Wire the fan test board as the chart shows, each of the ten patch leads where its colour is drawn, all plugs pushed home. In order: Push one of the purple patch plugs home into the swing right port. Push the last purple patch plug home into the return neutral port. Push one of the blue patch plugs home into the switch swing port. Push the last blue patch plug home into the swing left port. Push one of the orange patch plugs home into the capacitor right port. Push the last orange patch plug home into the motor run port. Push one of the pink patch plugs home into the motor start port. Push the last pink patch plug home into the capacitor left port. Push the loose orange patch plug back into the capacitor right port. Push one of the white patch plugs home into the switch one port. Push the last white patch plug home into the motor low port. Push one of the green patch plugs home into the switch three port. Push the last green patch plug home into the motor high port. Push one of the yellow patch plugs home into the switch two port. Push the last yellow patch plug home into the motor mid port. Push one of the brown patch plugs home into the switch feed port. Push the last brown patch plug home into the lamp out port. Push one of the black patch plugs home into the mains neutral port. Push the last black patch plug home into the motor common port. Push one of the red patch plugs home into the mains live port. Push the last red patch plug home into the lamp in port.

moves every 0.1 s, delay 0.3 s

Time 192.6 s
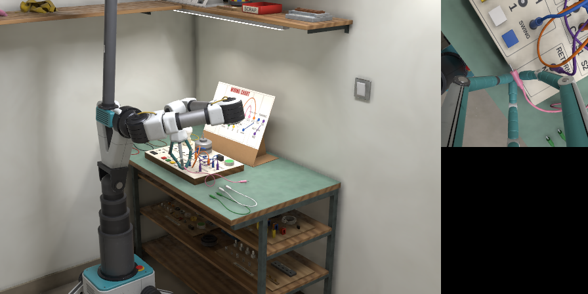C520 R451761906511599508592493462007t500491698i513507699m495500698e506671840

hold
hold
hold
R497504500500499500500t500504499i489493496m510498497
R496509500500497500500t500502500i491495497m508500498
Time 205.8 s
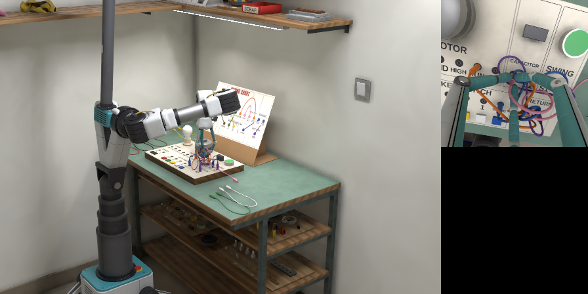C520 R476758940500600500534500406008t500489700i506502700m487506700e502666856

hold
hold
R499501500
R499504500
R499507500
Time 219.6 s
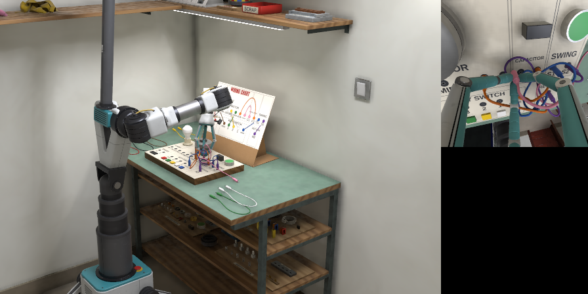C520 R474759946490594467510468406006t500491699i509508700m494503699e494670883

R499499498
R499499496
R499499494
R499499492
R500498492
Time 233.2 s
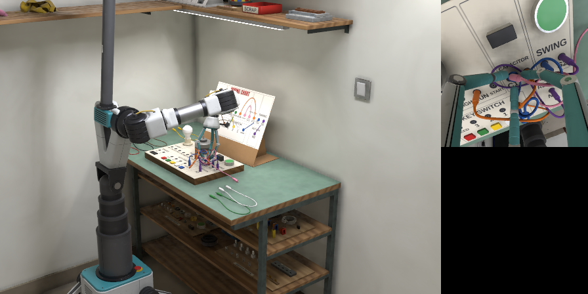C520 R479760940486596477478474406024t500481700i516509699m484509699e499670870

R506498496508504512500
R506498496508504512500
R504498498507503511500
R502499499
R500499500502501503500
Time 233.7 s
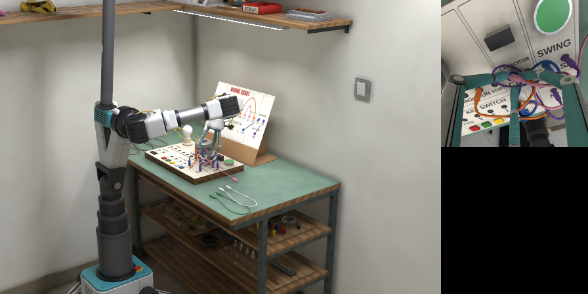C520 R480760940474595485477479405022t500483700i515509699m485509699e502673864

hold
R498499500t500503500i498499500m502499500
Rt500505500i496498500m504498500
Rt500505500
Rt500505500i496498500m504498500
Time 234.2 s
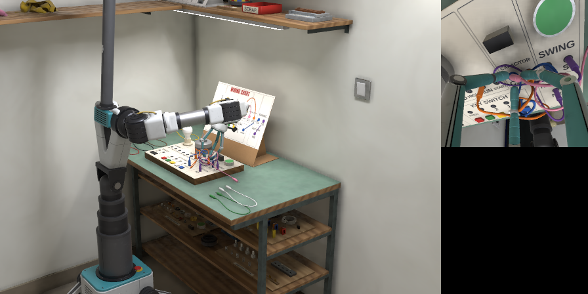C520 R481760940466594490476482405022t500483700i515509699m485509699e504677858

Rt500505500i496497500m504498500
Rt500501500i501500500m505498500
Rm505497500
Rm505497500
Rm505497500
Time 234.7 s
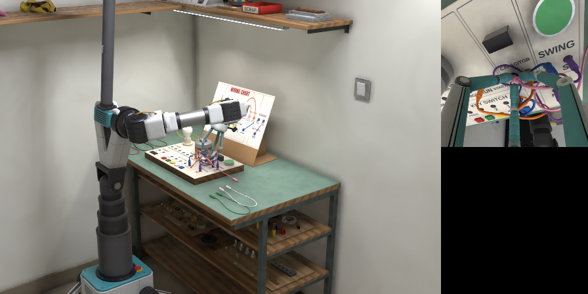C520 R481760940466594490476481405012t500490700i512508700m489506700e504677858

Rt500504499i497498499m504498499
Rt500507498i492495498m507497497
hold
Rt500506498
Rm506497497
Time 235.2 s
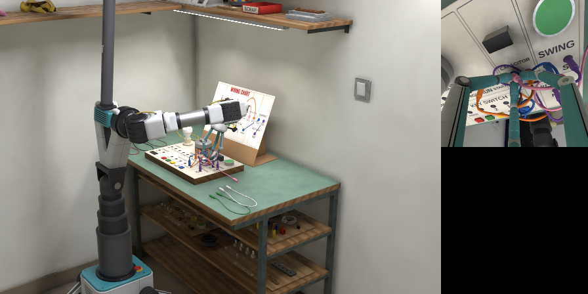C520 R481760940466594490476481405009t500490700i513508700m493503700e504677858

Rt500506498
hold
hold
R497498501498500497500t500510496i488492495m511494495
R495496501496499494500t500511496i486491494m513493494
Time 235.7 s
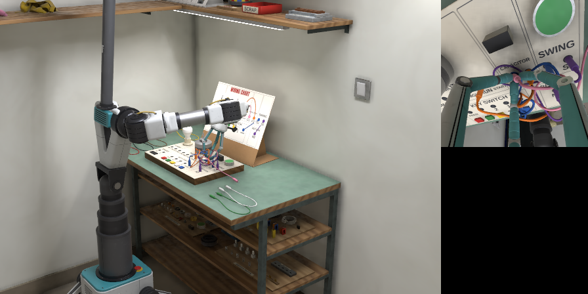C520 R481760940466594490476481405008t500491700i512508700m494503699e504677858

R493494502493497489500t500511496i485491494m514493494e493483519
R491494503492496486500t500511496e490479527
R491495503491496484500t500512496i485490494m514492494e487475530
R490496503491496484500e486478530
R490497502490496484500i484490494m515492494
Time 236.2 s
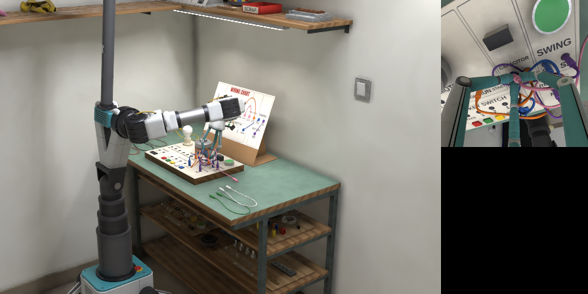C520 R480759939474595485476479405006t500492699i512508700m495502699e503674861

R490497503490496484500i484490493
R492497503491497486500t500512495m515492493
R493497502493498488500t500513495i483489493
R495498501
Rm516491493
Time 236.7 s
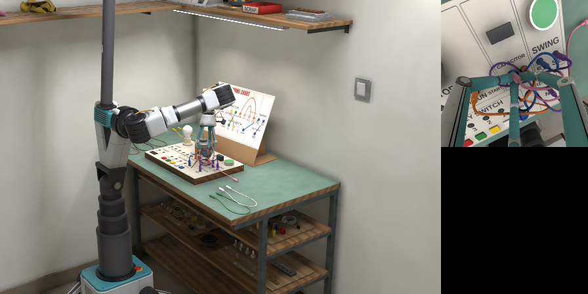C520 R478758940498596471476471407006t500492699i512508700m495502699e496665875

Rt500513495i482488492m516491492
hold
hold
hold
R499499501
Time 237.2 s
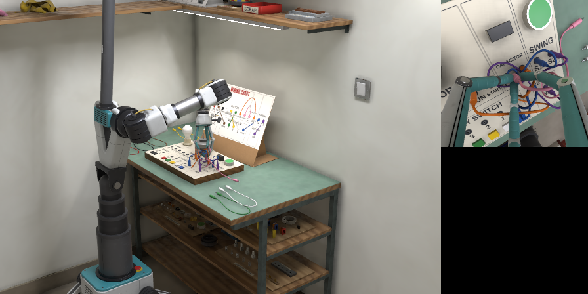C520 R477758940506594466474469408005t500492699i512508699m495502699e492662881

R499499502
R500499503
R499500503
R499502502
R498504500
R496504501
R495502501500499499500
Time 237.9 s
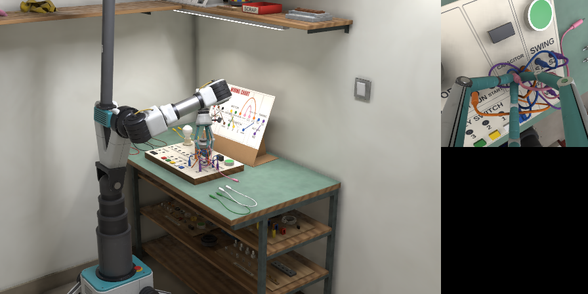C520 R478758941506594467474469408005t500492699i512508699m495502699e492662882

R493500502501499498500
R491499502503499496500
R491499501504500494500
R492499500504500494500
R494500500503500496500
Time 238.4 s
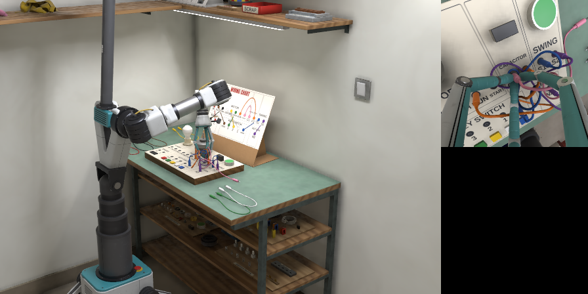C520 R477759941507594467475469408005t500492699i512508699m495502699e492663883

R496501500502500497500
R497502499503500497500
R497503497505500496500
R496502496507500496500
R496501496507500496500
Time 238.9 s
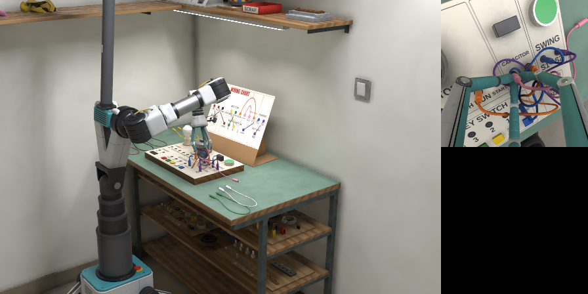C520 R475760942513595472473476407005t500492699i512508699m495502699e491660882

R497501498
hold
hold
hold
R500500500498501504500t500511496i485490494m513493494
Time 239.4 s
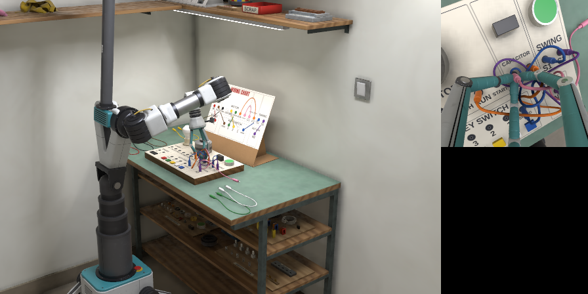C520 R474761941518596480472485405005t500492699i512508699m495502699e492658879

R501500500496503508500t500509497i487492495m511494495
R502500500494504514500t500508497i488493496m510495496
R503500501493505517500t500508498i489493496m509496497
R504500501492505519500t500507498i490493497m508496497
R505500502492506519500i491494497m508496497
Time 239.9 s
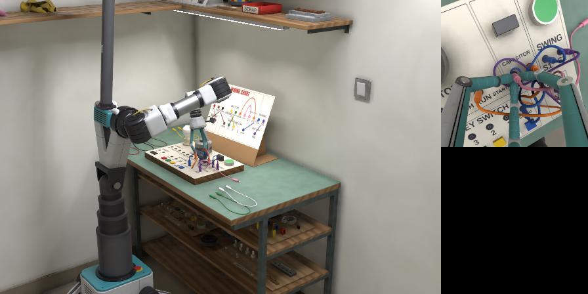C520 R474761941515596478472483406005t500492699i512508699m495502699e493659879

R504500501493505518500t500506498
R502500501494505515500i491494497m507496497
Ri492494497
R499500500m507497497
R498500500499500501500
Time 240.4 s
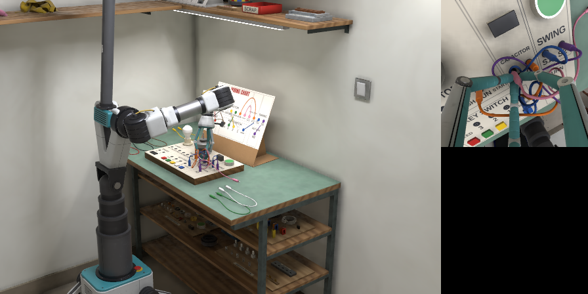C520 R475760941488594467471465411006t500492699i512508700m495502699e496669879

hold
hold
R499498500t500507498i490493496m508496496
R499496499t500509497i487491495m511494495
R500494499
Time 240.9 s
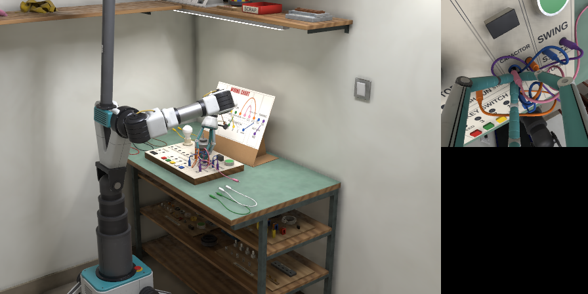C520 R475760941480591465472460413006t500492699i512509700m495502699e496672880

R501493499m511494495
R502493498
R504493498t500509497
R504494498
R503495498
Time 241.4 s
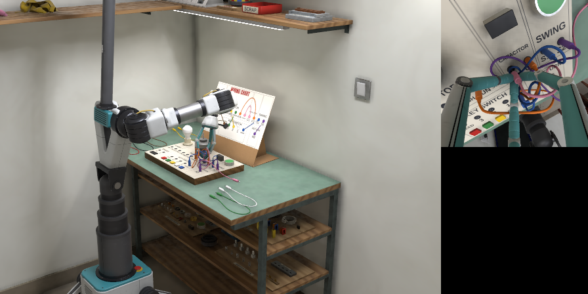C520 R475759940480591464472460413005t500492699i512509700m496502699e496672879

R501496499
hold
hold
hold
R499497501t500511496i485489494m513493494
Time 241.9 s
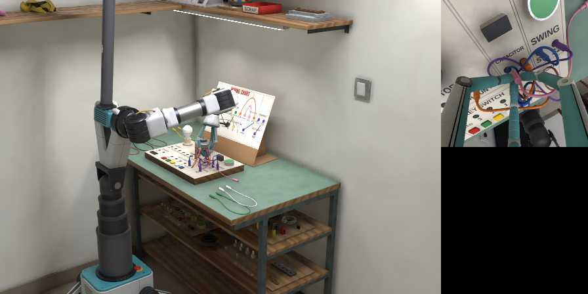C520 R477757940479591464472460413005t500492699i512509700m496502699e496671878

R500494502t500513495i482488492m515492492e498496503
R500491505m516492492
R499490509
R494492514500499499500
R491495517501497498500
R485499518503493495500
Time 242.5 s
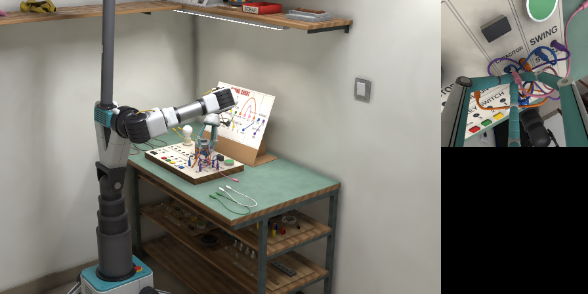C520 R477755941480591464472460413005t500493699i511509700m496501698e495669879

R481502516504490493500
R481502512504490493500
R484502508503491494500
R490501505
hold
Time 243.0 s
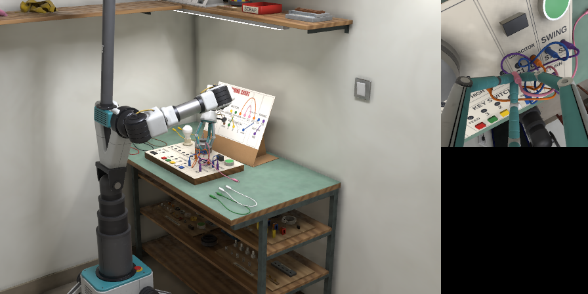C520 R474755947486593466476463410005t500493699i511509700m496501698e492668885

hold
hold
R496501499502500498500
R493503498503500497500
R491505497505500496500
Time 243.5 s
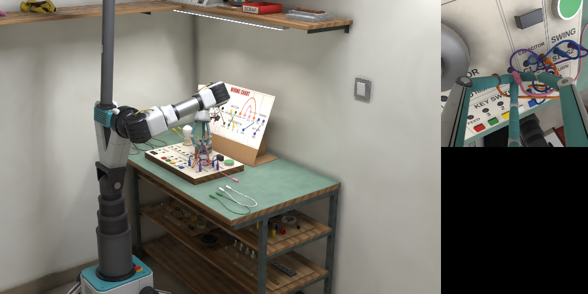C520 R471755949493594467482467408004t500493699i511509700m496501698e491666887

R491507497504500496500
R494507498503500497500
R499507498
R504504496
R508502494
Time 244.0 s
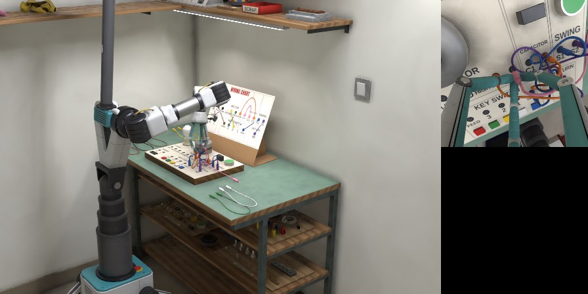C520 R468758948497596472481472406004t500493698i511509700m496501698e491665885

R510500493
R510499494
R506499496
hold
R495499502
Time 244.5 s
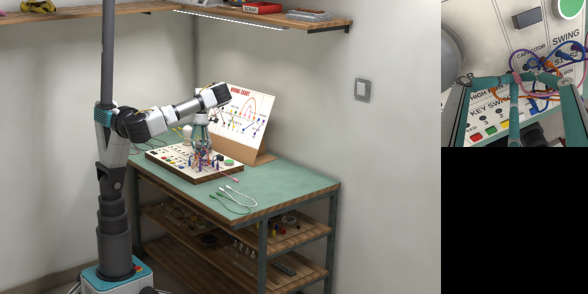C520 R471759947498596473480473406004t500493698i511509700m496501698e493665883

R490499505
R487499507
R488499506
hold
hold
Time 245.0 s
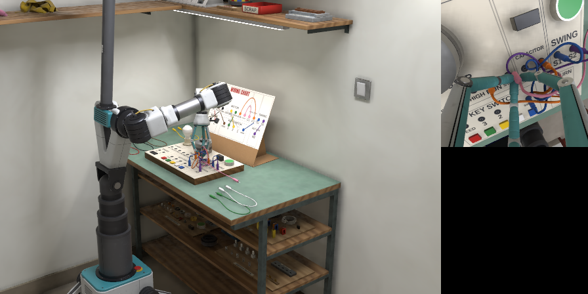C520 R471759947498596473480473406004t500493698i511509700m496501698e493665883

R498499501
hold
hold
R501498499
R503497497
R506496496
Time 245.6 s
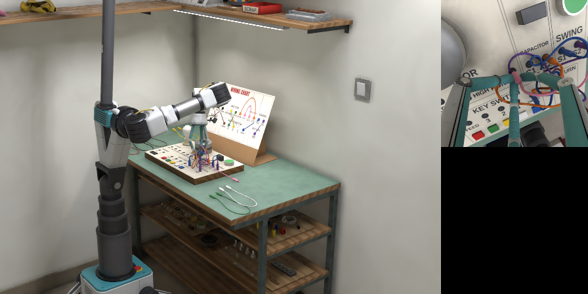C520 R469760948498596473480473406004t500493698i511509700m496501698e492666885

R506494496
R503493501
R500493507
R497495511
R495498512
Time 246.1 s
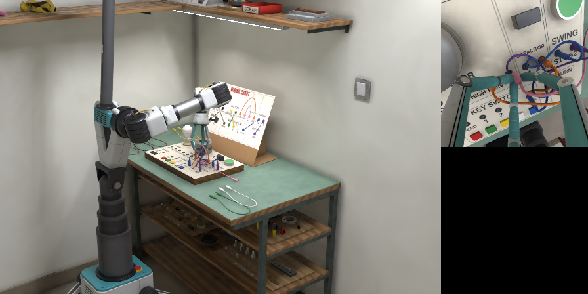C520 R471758947498596473480473406004t500493698i511509700m496501698e493665883

R496499508
hold
hold
hold
R497502501
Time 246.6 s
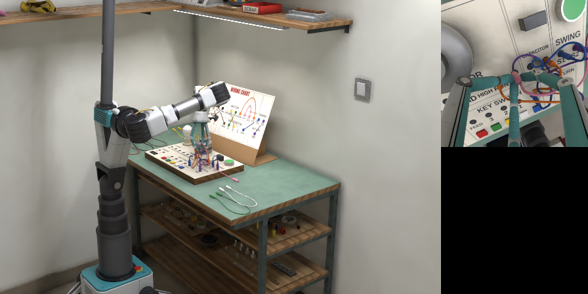C520 R470757951498596472480473406004t500493698i511509700m496501698e491665886

R497504501e499500501
R497507500
R499506499
R502505496
R504502493
R506500490
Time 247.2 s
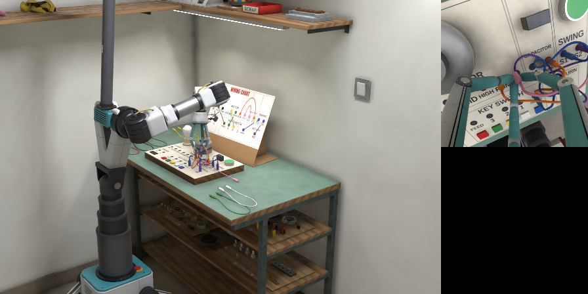C520 R470759951498596473480473406004t500493698i511509700m496501698e491665887

R506499489
R506499490
R504499492
R499497497
R495495501
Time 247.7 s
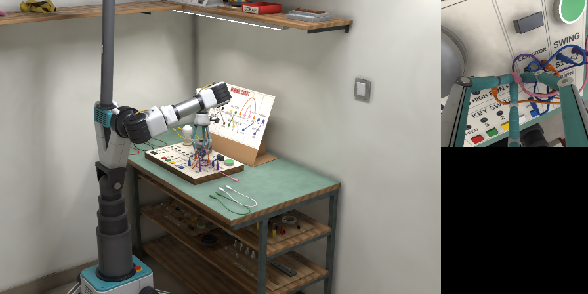C520 R472760947498596473480473406004t500493698i511509700m496501698e492665884

R491493504
R489492504
R488494504
R488496504
R491499503
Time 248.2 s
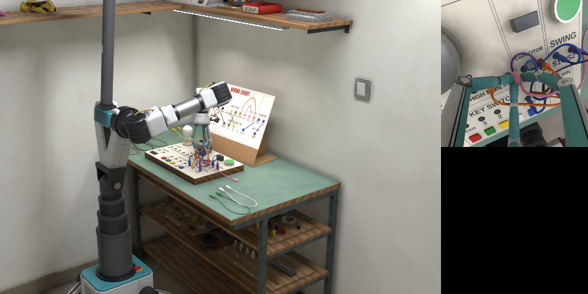C520 R472758947498596473480473406004t500493698i511509700m496501698e493665882

hold
hold
hold
hold
hold
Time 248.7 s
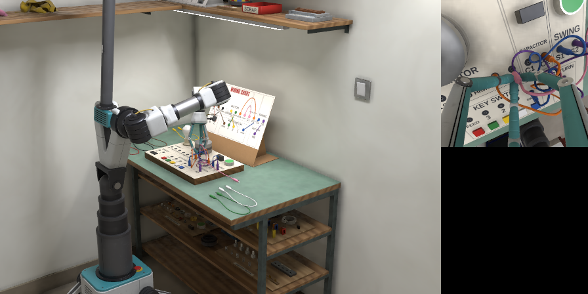C520 R468758948498596473480473406004t500493698i511509700m496501698e492664884

R502499498502497504500
R507499496505493508500
R512499494507489513500
R514499494509487515500
R515499494509486516500
R514500494508487515500
R509503496505491511500
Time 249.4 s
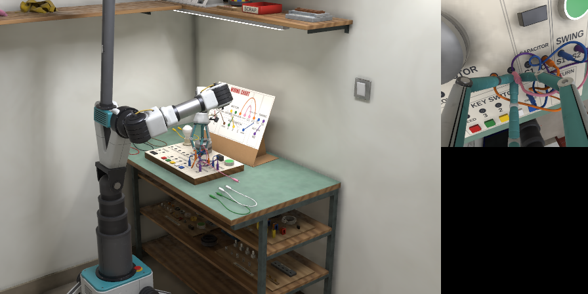C520 R470758947492597476489476404004t500493698i511509700m496501698e495666879

R504505499503495506500
R497505503
R494503506
R492501509
R491500511
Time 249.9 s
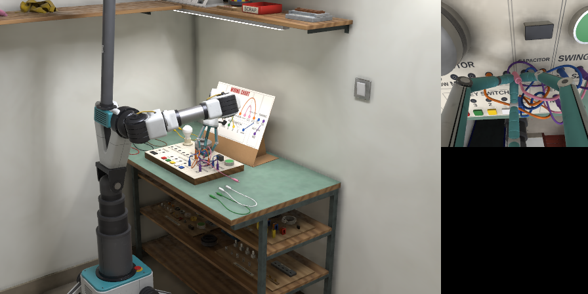C520 R475759946477596484508485401004t500493698i511509700m496501698e500674870

R490499512
R490500511
R490500511
R491500510
R494499507
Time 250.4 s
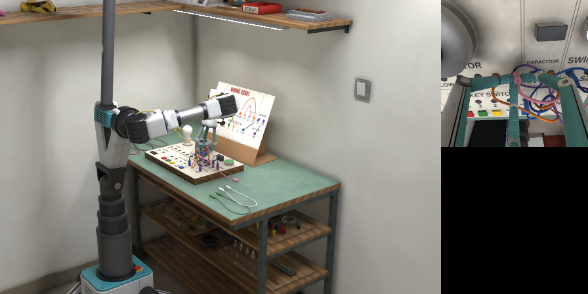C520 R472760949476596484509486401004t500493698i510510699m496501698e499675873

R497499502500500499500
R499498496499500497500
R499497492498501494500t500511496i488487495m513494494
R496497491496501488500t500509497i491489496m511496496e494483507
R492497492494502483500e488476516
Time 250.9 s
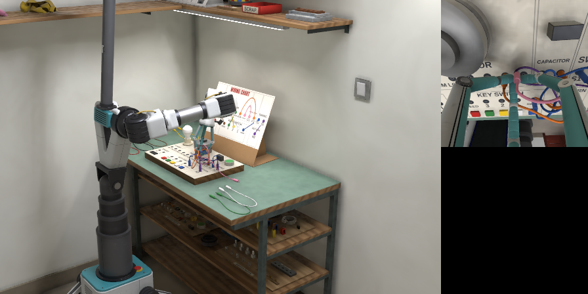C520 R470760952477596484509485401004t500493698i508511698m496500698e498675877

R490498494493502481500e484476524
R491498496493502482500e483478523
R494499497495501488500
hold
hold
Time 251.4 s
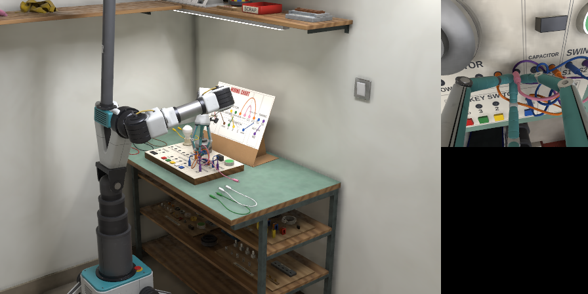C520 R469759949493597478504478402004t500493699i509511699m496500698e494667881

hold
hold
R500496498504500503500
R501494497508501506500
R502492497511501508500
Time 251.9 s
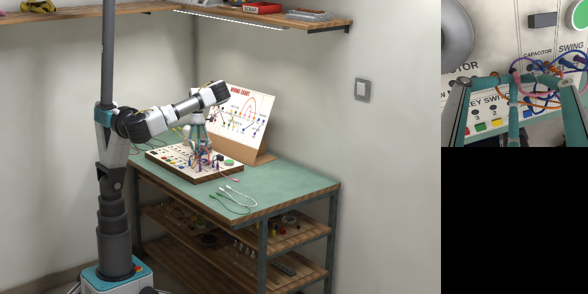C520 R469759948503596474500474403004t500493699i509511699m496500698e491664885

R501493499510501508500
R497495504507501506500
R495499508
R494503508
R496506504
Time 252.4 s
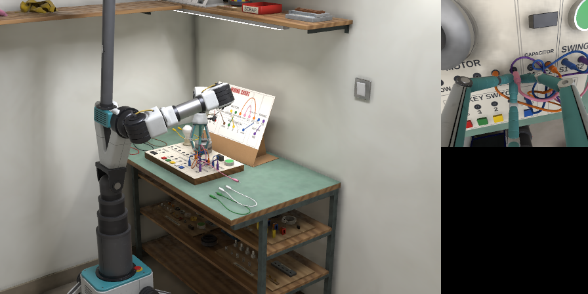C520 R469757948495599484501484401004t500493699i509511699m496500698e496665876

R499506499
R501504495
R502501493
R502500493
hold
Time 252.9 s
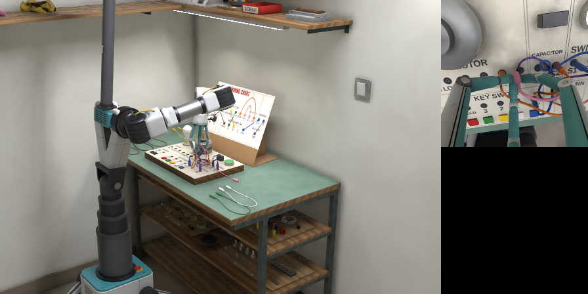C520 R468759950492599487501487401004t500493699i509511699m496501698e496667875

hold
hold
hold
R498499500500500498500i489488495
R497500499500500497500t500510497m512495495
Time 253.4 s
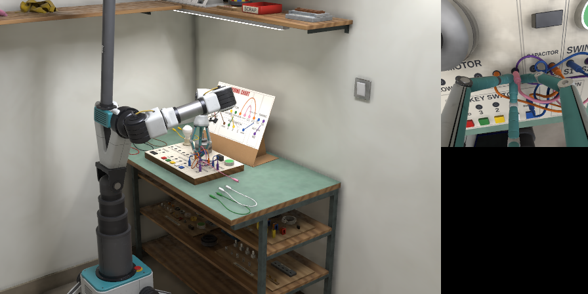C520 R469760948492599487501487401004t500493699i509511699m496500698e497667873

R496502499501500495500
R495503499502500494500
R495503499502500493500
R495504499501500494500
R497504499t500512496i487487494m514494494
R498505499500500498500t500513495i485486493m516493493
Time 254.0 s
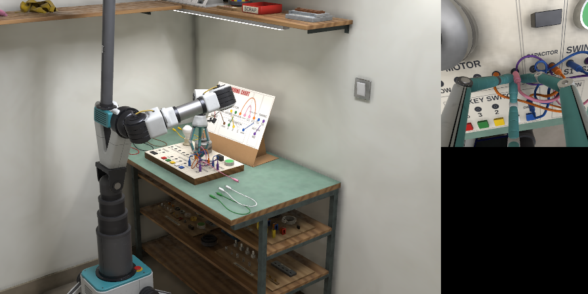C520 R469760947497599488500488401004t500493699i509510699m496500698e497666874

Rt500514494i483485492m517492492
hold
hold
hold
R499504500
